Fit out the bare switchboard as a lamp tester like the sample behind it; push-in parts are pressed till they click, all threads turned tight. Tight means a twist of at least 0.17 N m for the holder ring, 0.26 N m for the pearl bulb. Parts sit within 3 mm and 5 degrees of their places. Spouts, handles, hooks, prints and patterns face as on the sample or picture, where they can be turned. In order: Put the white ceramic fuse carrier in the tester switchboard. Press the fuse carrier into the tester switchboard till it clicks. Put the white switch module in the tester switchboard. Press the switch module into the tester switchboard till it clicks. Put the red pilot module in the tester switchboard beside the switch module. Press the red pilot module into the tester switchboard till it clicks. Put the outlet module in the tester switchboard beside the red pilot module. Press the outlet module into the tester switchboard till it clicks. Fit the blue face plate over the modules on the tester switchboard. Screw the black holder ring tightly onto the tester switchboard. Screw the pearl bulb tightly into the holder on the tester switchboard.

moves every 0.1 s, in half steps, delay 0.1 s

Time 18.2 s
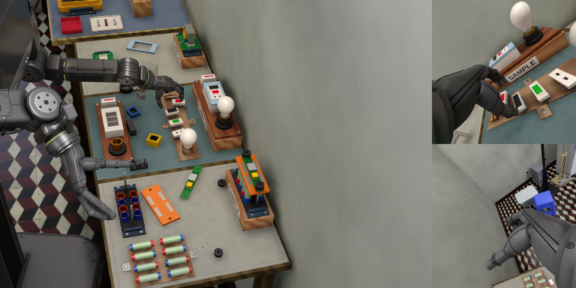C545 R467702419592539498480544412081t513490603i518589604m503590605r489590602l476588586e367655413 L481816611523597507410524463058t513496605i520425606m505426605r491466555l482467550e375773599

L498500502
hold
hold
L496500501
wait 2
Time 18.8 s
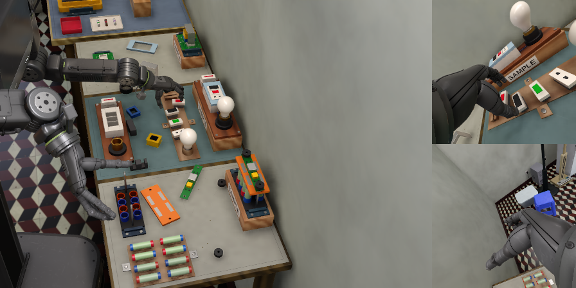C545 R467702419592539498480544412081t513490603i518589604m503590605r489590602l476588586e367655413 L481816611523597508410524463058t513496605i520425606m505426605r491466555l482467550e375773599

hold
hold
L500506502497500505500
L503514503495500513500
L507524504493500521500
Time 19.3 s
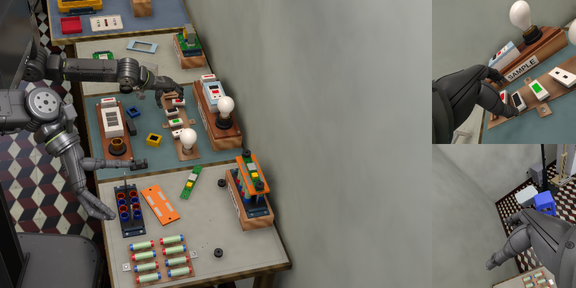C545 R467702419592539498480544412081t513490603i518589604m503590605r489590602l476588586e367655413 L481816611522597507410523463058t513496605i520425606m505426605r491466555l482467550e375773599

L511530505492500527500
L509532504492500527500
L507530504493500525500
L505530503494502519500
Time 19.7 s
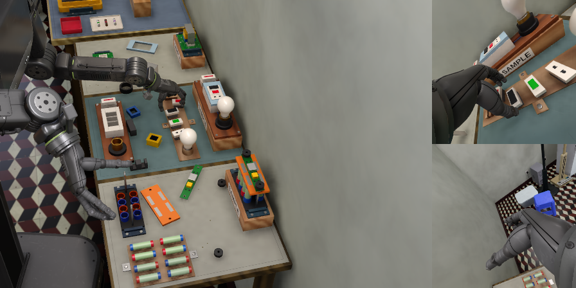C545 R467702419592539498480544412081t513490603i518589604m503590605r489590602l476588586e367655413 L482821611508600503408509462058t513496605i520425606m505426605r491466555l482467550e381773601

L502530502495502513500
L500522502
L500512502499500504500
hold
